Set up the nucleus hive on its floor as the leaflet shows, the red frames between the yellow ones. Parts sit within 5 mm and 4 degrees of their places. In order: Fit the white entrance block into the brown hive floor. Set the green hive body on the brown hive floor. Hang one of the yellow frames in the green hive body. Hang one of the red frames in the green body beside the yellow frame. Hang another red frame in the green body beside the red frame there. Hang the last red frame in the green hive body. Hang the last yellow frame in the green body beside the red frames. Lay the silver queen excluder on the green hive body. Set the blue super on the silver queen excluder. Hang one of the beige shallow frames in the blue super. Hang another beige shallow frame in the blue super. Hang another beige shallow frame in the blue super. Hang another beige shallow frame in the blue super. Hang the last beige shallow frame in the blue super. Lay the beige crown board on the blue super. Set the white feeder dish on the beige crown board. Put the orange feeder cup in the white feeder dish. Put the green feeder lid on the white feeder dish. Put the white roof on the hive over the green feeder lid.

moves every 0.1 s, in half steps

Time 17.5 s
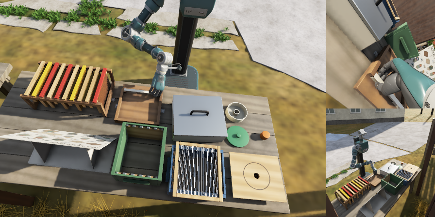C560 R501752420471596500502500400012t516533624i521561625m504559625r487553620l472557609e459717506

Rt500499500i500502500m500502500r500502500l500502500
Rt500498500i500502500m500502500r500503500l500503500
Rt500498500i500503500m500502500r500504500l500503500
Rt500495500i500506500m500506500r500508500l500507500
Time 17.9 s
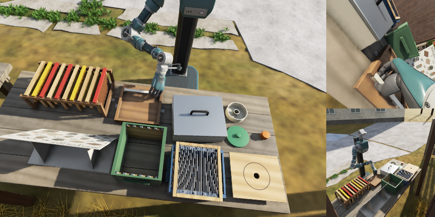C560 R501752420470595500502501400017t516530624i521563625m504562625r487556620l472559609e459717506

Rt500491500i500512500m500511500r500516501l500512500
Ri500510500
Ri500504500r500510501l500510500
hold
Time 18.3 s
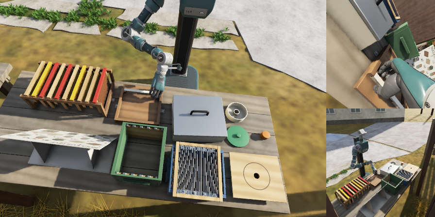C560 R501752420470595500502501400036t515522624i521574625m504572625r487571621l472571609e459717506

hold
R501494502r500501500
R501472502
R501444502e490482482
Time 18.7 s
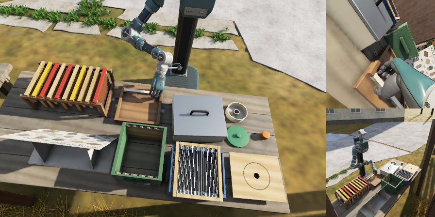C560 R501751420470595500502501400036t515521624i521572625m504572625r487573622l472575609e459717505

R503408500e488472471
R503382500e489466459
R503368500
R501366502
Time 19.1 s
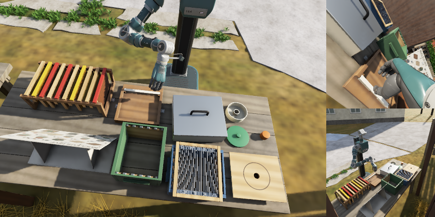C560 R501729420470595500502500400036t515521624i521572625m504572625r487573622l472575609e457710497

R501368502
R501376502
R504400502
R504428502e497458466
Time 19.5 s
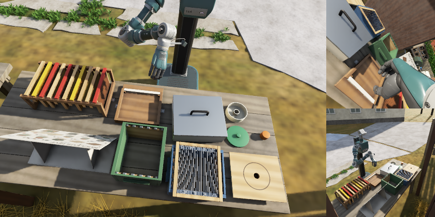C560 R501705420470595500503500400036t515521624i521572625m504572625r487573622l472575609e459702486

R501462502e492470484
Re493486495
hold
hold
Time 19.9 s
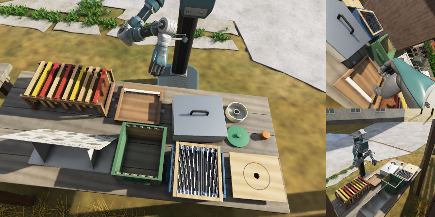C560 R501700420470595500502501400036t515521624i521572625m504572625r487573622l472575609e458698484

hold
hold
R504500502
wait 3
B502499502
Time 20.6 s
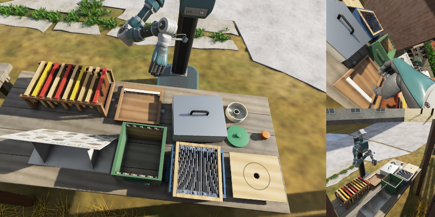C560 R501700420470595500503501400036t515521624i521572625m504572625r487573622l472575609e458699484

B508494506
B518487512
R499502498 B528479519
B537473525
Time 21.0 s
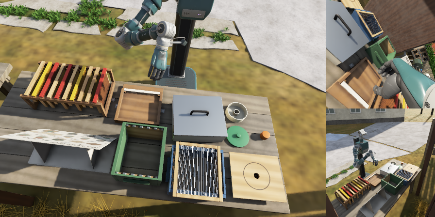C560 R500700411470595499506501400036t515521624i521572625m504572625r487573622l472575609e455699476

B544468530
B550464534
B554461537
B557460539
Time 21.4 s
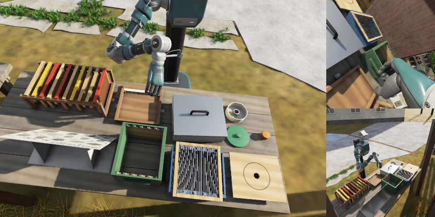C560 R497700390470595496515501401036t515521624i521572625m504572625r487573622l472575609e447699448

B558460539
B557461538
B553462536
B548465534
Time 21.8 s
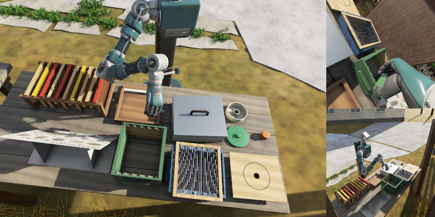C560 R496700360471595493527501404036t515521624i521572625m504572625r487573622l472575609e440699415

B542469530
B535475524
B527481518
B518488512
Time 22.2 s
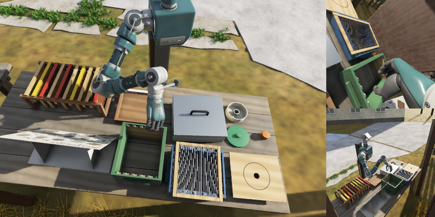C560 R498700344471595491533501406036t515521624i521572625m504572625r487573622l472575609e438699393

B508494506
hold
hold
hold
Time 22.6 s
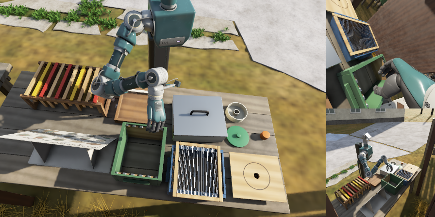C560 R498700343471595490533501406036t515521624i521572625m504572625r487573622l472575609e438699390

hold
hold
hold
hold
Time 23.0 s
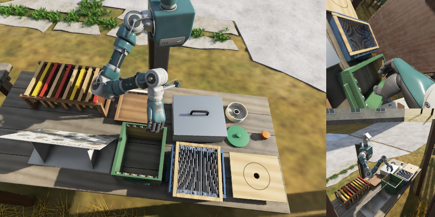C560 R498700343471595491533501406036t515521624i521572625m504572625r487573622l472575609e437699390

hold
R506502492506488498500e484488500
R512506480512474495500e476476499
R514510470519460492500e479478500
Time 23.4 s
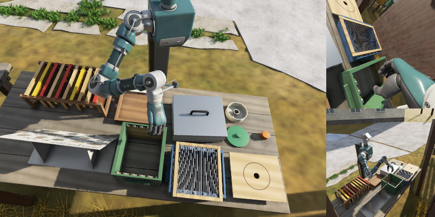C560 R499701340474596493544505410036t515521624i521572625m504572625r487573622l472575609e435696389

R519512466524452491500
R520512462525448489500
R522512461525448489500
R520512462525448489500
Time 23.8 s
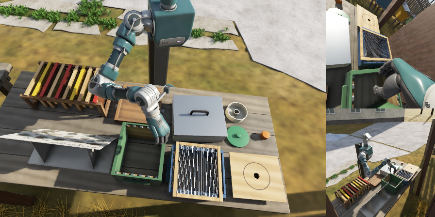C560 R504704332482598503574515434036t515521624i521572625m504572625r487573622l472575609e436694388

R520514465525448489500
R520512465525448489500
R520514462524448491500
R522516461524448491500
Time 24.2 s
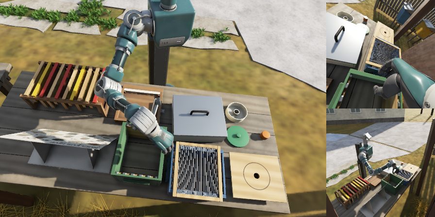C560 R508707325486598514593518468036t515521624i521572625m504572625r487573622l472575609e445691382

R520520462524452491500
R515530474518464493500
R508538485510478497500
R502528496504490499500
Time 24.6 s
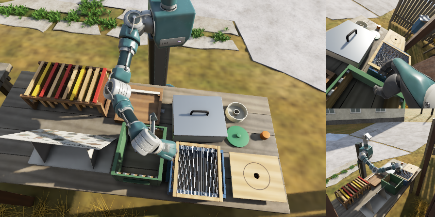C560 R510713320486596523598516493036t515521624i521572625m504572625r487573622l472575609e457686377

R501510502
hold
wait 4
R500498503
hold
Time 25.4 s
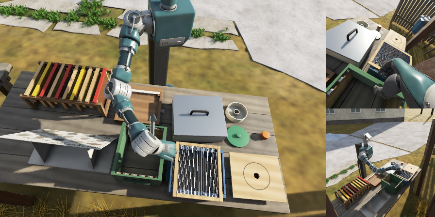C560 R510714320486596522598516493036t515521624i521572625m504572625r487573622l472575609e457686377

hold
hold
R500526503500498500500
R498552501
R491566502
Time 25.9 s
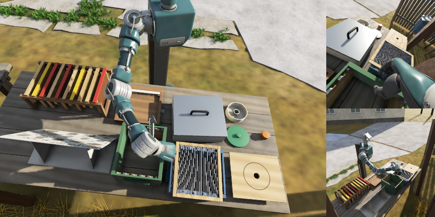C560 R510717320486596522599516494036t515521624i521572625m504572625r487573622l472575609e457688377

R487556503
R478540505
R474524506
R471516506
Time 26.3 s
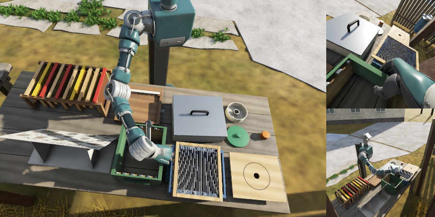C560 R507727320486597522599515494039t515521624i521575625m504575625r487574622l472575609e455692380

R468520506i500497500
R483532504m501496500r500498500
R500544503i500494500m501495500r500497500
R510546502m501495499
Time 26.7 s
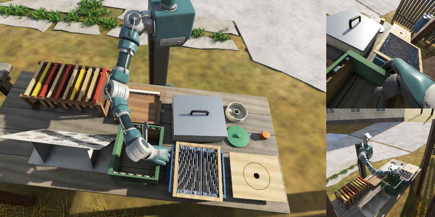C560 R504732320487597522599515494039t515521624i521575626m504575626r487574622l472575609e454694381

R507536502498500501500i500495500m500496499
R503520503
Rr500501500
Ri500499499
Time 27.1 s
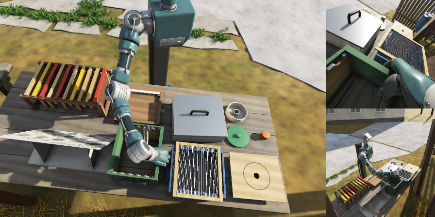C560 R504738320486597522599516493034t515521624i521570626m504571625r487572622l472575609e454696382

hold
Ri500500499m499500500
Rm500501500
R503498503i500501500m500502500
hold
Ri500502501
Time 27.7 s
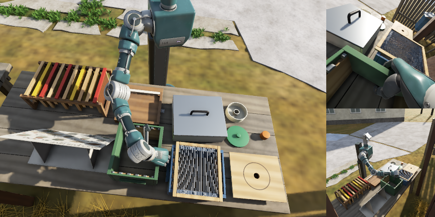C560 R504738320486597522599516493035t515521624i521571625m504572625r487573622l472575609e454696382

R505498503
hold
R503498503
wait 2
R504498502t500505500i500494500m500496500r500495500l501495500
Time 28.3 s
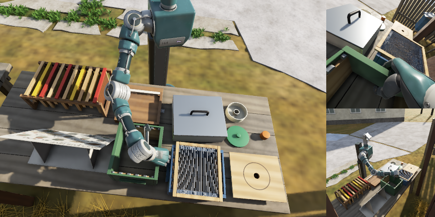C560 R505738320486597522599516493036t515521624i521573626m504572625r487573622l472575609e455696382

R508498501
Rt499505500i500493500m500496500r500495500l500495500
Rt499504500i500493500m500496500r500495500l500495500
R501500504t500504500i500494500m500496500r500495500l500495500
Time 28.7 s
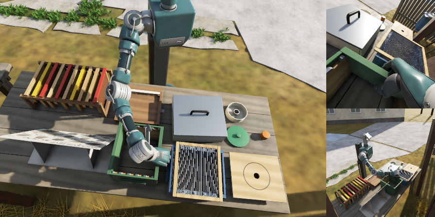C560 R506738320486597522599516493025t515527624i521565626m504568625r487567622l472569609e456696381

Rt500504500i500493499m500496500r500495500l500495500
Rt500505500i500498499m500496500r500494500l500494500
Rt500504500m500496500r500495500l500494500
Rt500505500m500496500r500494500l500494500
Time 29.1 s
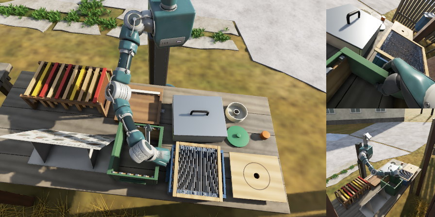C560 R506738320486597522599516493016t515532624i521562626m504563625r487561622l472562609e455696382

Rt500505500m500495500r500500499l500494500
Rt500504498i500497499m500499499r501497499l500499500
Rt502515494i499491497m500496498r501496498
Rt503526489i499486495m500493496
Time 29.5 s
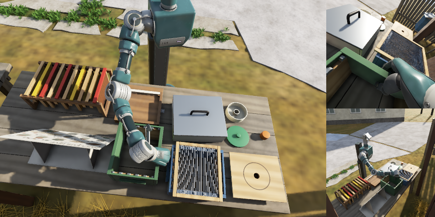C560 R506738320486597522599515494013t515534624i521562625m504562625r487561622l472559610e455696382

Rt503528488i499485495m500492497r500495498l501499499
R500496503500500503500
R501486502502498512500i500485495m501492497l500498499
R503472500503496519500
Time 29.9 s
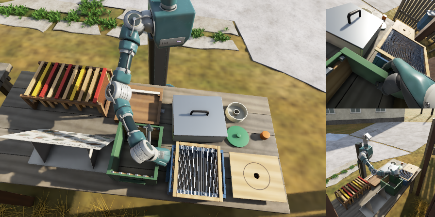C560 R506738320482596523598520495011t515535624i521561625m504562625r487560622l473558609e456696381

R506450501501496520500
R505428503500498516500
R505402506t503525489i499481493m500489495
R504380507
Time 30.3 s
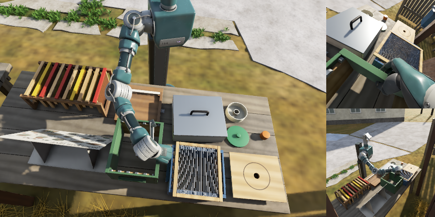C560 R506724320476594522597525496012t515536623i522563626m504563626r487562622l472559609e457690378

R504372517e497446481
R503376529e480438485
R503386547e463434490
R502390558e454428494
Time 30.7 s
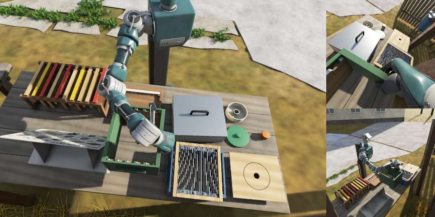C560 R506700327476595522597525497012t515536623i522563626m504563626r487562622l472559609e452680376

R502394568e453424497
R505396569501500507500e456416500
R506406563i498484493e467420501
R505416556t506527489i498487495e478434502
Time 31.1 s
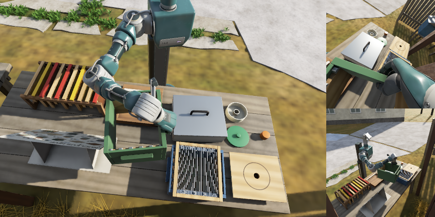C560 R506681340476595522597525499012t512534624i522558624m504563625r487565623l473564610e441665377

R503436544
R503454531t509528489i498490496r502490496e488460502
R501472517e494468502
R499484508e498480501
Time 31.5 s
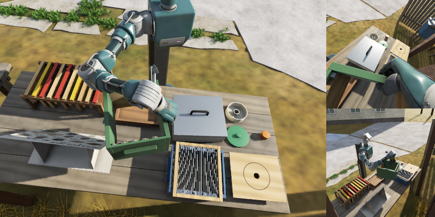C560 R506674345476594523597525499012t511533624i521558624m504563625r488566623l473566610e438658377

Rt511529489r501490496l499492498e504494499
R503494503
Rt512529488l498492499
B499500499
